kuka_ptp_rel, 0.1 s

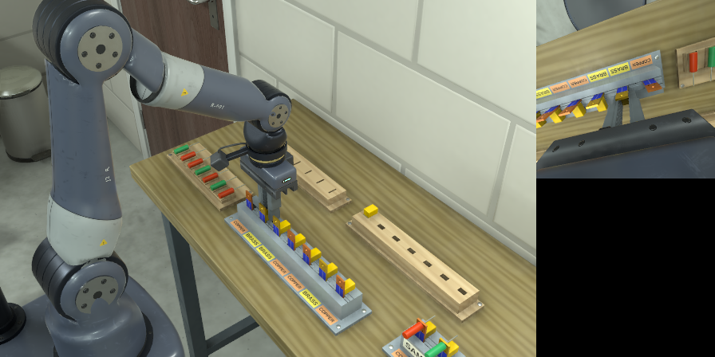R joints 2 19 105 0 56 3, 415 -10 57, 0 0 -100, 8 100 0, 14. Torso joints 463. Base. Camera -112 -703 827, 47 62 -62, 77 -63 -4

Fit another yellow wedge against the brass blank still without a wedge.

PTP_REL {A1 0.02, A2 -0.01, A3 0.03, A4 0.03, A5 -0.05, A6 -0.03}
GRIP(24.8)
